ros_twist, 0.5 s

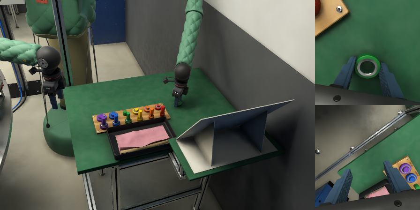R 776 136 1012, 0 0 -100, -99 12 0, 59. L 516 708 795, 0 0 -100, -88 48 0, 43. Base. Camera 1693 437 1771, -76 10 -64, 7 99 7

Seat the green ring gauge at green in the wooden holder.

right_twist: {linear: {x: 0.000, y: 0.000, z: 0.000}, angular: {x: 0.00, y: 0.00, z: 0.00}}
right_gripper: {position: 0.059}
left_twist: {linear: {x: 0.000, y: 0.000, z: 0.027}, angular: {x: 0.00, y: 0.00, z: 0.00}}
left_gripper: {position: 0.033}
cmd_vel: {linear: {x: 0.000, y: 0.000}, angular: {z: 0.000}}
